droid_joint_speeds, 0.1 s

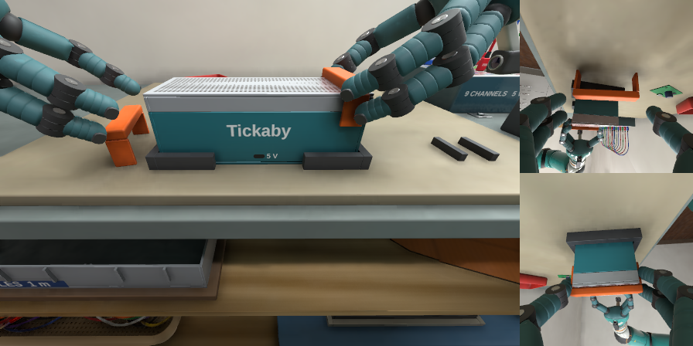R joints 71 80 -52 126 -64 44 49, 398 -80 77, -1 78 -63, -100 0 1, 73, tips 0 -45 145, 12 44 147, -12 44 147. L joints 81 97 -74 135 -61 24 49, 398 140 66, 21 -75 -63, 96 26 0, 95, tips 0 57 145, 12 -55 146, -12 -55 146. Torso joints 424. Base. Head 0 33. Camera 191 0 116, 83 0 -55, 0 -100 0

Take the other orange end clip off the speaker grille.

[0.00, 0.00, 0.00, 0.00, 0.00, 0.00, 0.00, 0.54, 0.000, -0.014, 0.013, 0.000, 0.010, 0.004, 0.000, 0.000, 0.000, 0.00, 0.00, 0.00, 0.00, 0.00, 0.00, 0.00, 0.24, 0.000, 0.000, 0.000, 0.000, 0.000, 0.000, 0.000, 0.000, 0.000, 0.000, 0.000, 0.000, 0.00, 0.00, 0.00]
